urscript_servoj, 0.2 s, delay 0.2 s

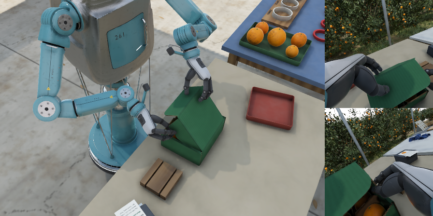R joints 27 41 -59 118 -29 -65 153, 519 -154 920, 71 56 -42, 62 -78 0, 0, tips 17 37 124, 25 51 126, 6 50 125. L joints 57 16 -57 112 22 -90 84, 506 -16 1006, 10 -41 -91, -99 -16 -3, 46, tips 15 -16 125, 24 -78 126, 6 -77 125. Torso joints 328. Base. Camera 937 -667 1812, -44 49 -75, 74 68 1
servoj([0.4767, 0.7230, -1.0288, 2.0513, -0.5038, -1.1258, 2.6744]) # right
rq_move(255) # right
set_thumb([0.017, 0.037, 0.124]) # right
set_index([0.025, 0.051, 0.126]) # right
set_middle([0.006, 0.050, 0.125]) # right
servoj([0.9997, 0.2811, -0.9988, 1.9542, 0.3817, -1.5700, 1.4645]) # left
rq_move(132) # left
set_thumb([0.015, -0.016, 0.125]) # left
set_index([0.024, -0.078, 0.126]) # left
set_middle([0.006, -0.077, 0.125]) # left
set_torso([0.328])
set_base([0.000, 0.000, 0.0000])

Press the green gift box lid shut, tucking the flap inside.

servoj([0.4790, 0.7277, -1.0300, 2.0523, -0.4997, -1.1147, 2.6721]) # right
set_thumb([0.016, 0.064, 0.112]) # right
set_index([0.019, 0.035, 0.119]) # right
set_middle([0.006, 0.044, 0.121]) # right
servoj([0.9856, 0.2823, -1.0065, 1.9395, 0.3632, -1.5507, 1.4686]) # left
rq_move(133) # left
set_thumb([0.015, -0.016, 0.124]) # left
